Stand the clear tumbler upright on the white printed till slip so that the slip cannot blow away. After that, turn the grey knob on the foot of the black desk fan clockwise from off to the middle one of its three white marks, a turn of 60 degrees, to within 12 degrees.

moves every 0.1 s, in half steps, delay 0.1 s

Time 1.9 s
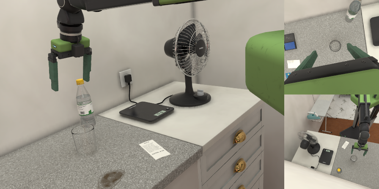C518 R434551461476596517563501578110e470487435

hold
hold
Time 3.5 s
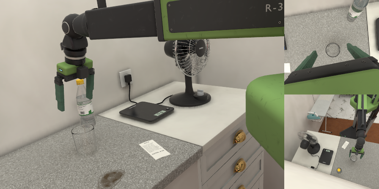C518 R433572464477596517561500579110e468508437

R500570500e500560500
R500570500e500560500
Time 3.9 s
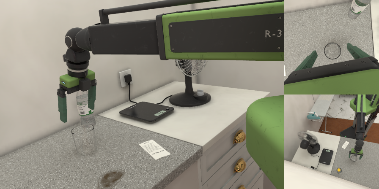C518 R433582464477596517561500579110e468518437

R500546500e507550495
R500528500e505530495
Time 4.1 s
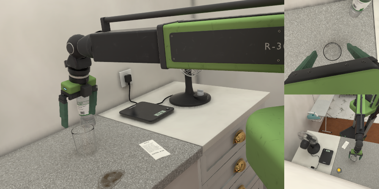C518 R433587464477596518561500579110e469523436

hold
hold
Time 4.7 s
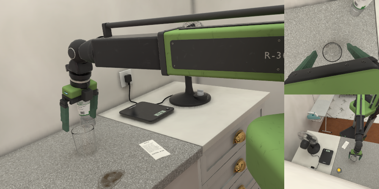C518 R433588464476595518561500579110e469524436

R500542500e500540500
R500560502e496552503
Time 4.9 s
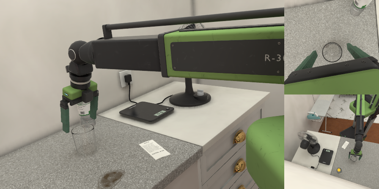C518 R433591464476595518561500579110e469527436

R500572502e493558505
R500574502e495560503
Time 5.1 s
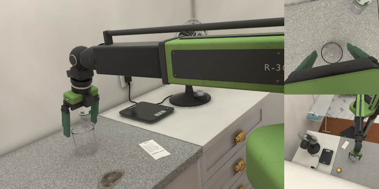C518 R433596464477596518561500579110e469532436

R500570500e498560500
R502566500e502560498
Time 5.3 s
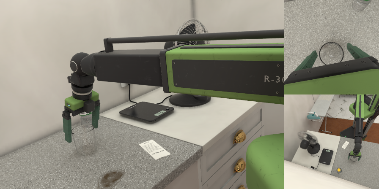C518 R433601464477596517561500579110e468537437

R500556500e507560493
R500540500e507542495
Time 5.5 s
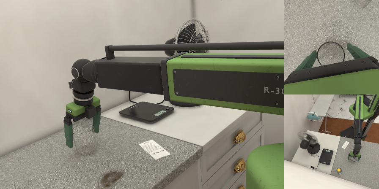C518 R434606464477596518561500579110e469542436

hold
hold
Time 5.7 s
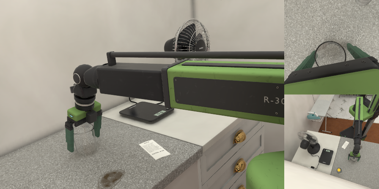C518 R433608464476595518561500579110e469544436

hold
R500500500500500500460
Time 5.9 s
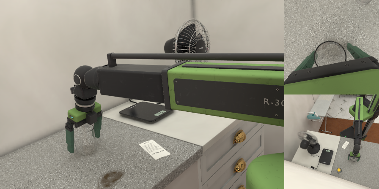C518 R433608464476595518561500579110e469544436

R500500500500500500460
R500500500500500500464
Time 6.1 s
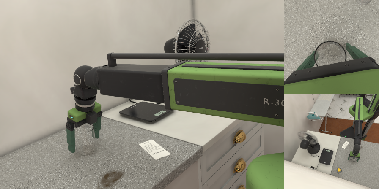C518 R433608464476595518561500579089e469544436

hold
hold
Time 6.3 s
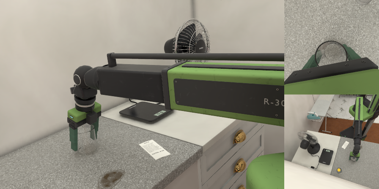C518 R433608464476595518561500579079e469544436

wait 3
R500498500
R500486500e502488500
R500470500e502472500
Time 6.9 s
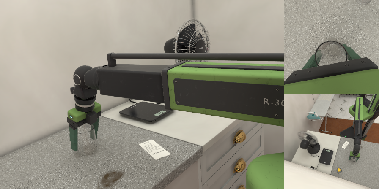C518 R433608464476595518561500579079e469544436

R502456500e502458498
R502454500e502456498
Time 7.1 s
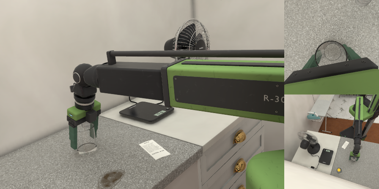C518 R433605464476595518561500579079e469541436

R500466500e502468498
Re500484498
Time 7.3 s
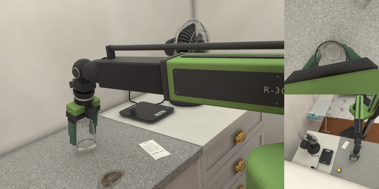C518 R434602464476595518561500579079e469538436

hold
hold
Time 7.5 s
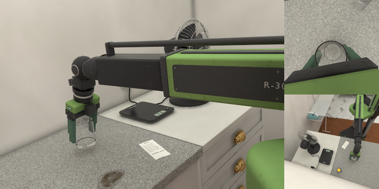C518 R433601464476595518561500579079e469537436

R530498496500504500500
R560498494500506500500
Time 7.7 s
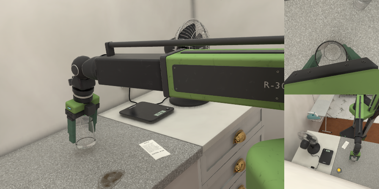C518 R434601464476595518562500579079e470537436

R598498489500510500500
R624500485500512500500
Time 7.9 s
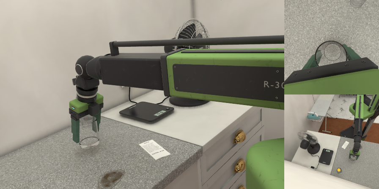C518 R441601463477595519563500577079e476537434

R640500484500514500500
R646500483500514500500
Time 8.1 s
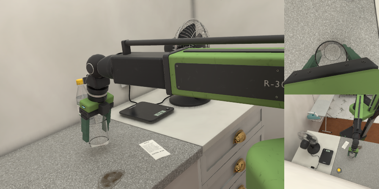C518 R452601461477595520566500575079e486537432

R647500483500514500500
R647500483500514498500
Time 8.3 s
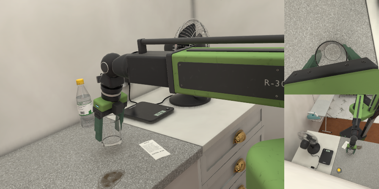C518 R463601460477595521569501572079e497537429

R647500483500514498500
R644500484500514498500
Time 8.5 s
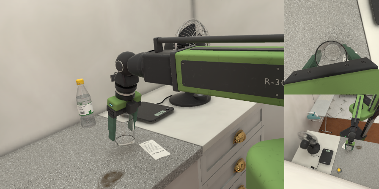C518 R475601458478595522572501570079e508537426

R626500485500514498500
R600500488
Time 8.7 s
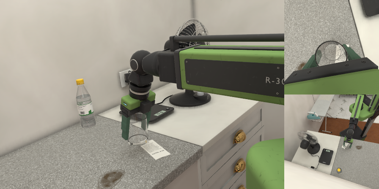C518 R486601457479595523574501567079e517537423

R562500494500506498500
hold
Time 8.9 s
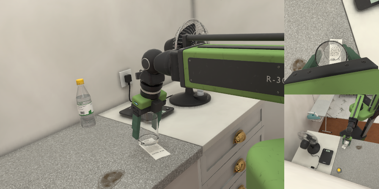C518 R493601456480595523576500565079e523537422

R510500500
hold
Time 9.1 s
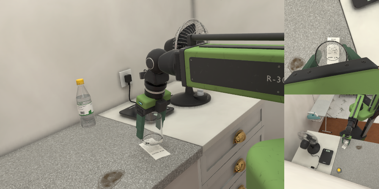C518 R494601456480595523576500565079e524537421

hold
R500504500e500506498
R500518500e501520496
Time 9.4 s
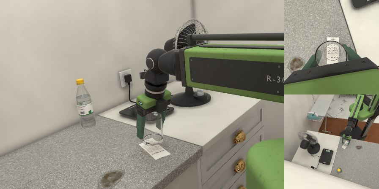C518 R494601456480595523576500565079e523537421

R500534500e501536496
R500544500e501546496
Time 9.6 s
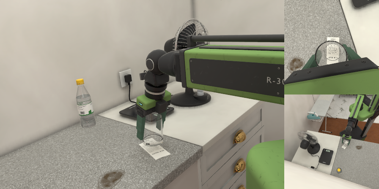C518 R494603456480595523576500565079e523539421

R500542500e501544496
R502528500e500532498
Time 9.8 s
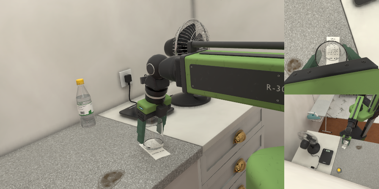C518 R494607456480595523576500565079e523543421

R502514500e500516498
Re500506498
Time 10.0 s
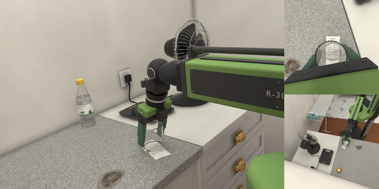C518 R494608456480595523576500565079e524544421

hold
hold
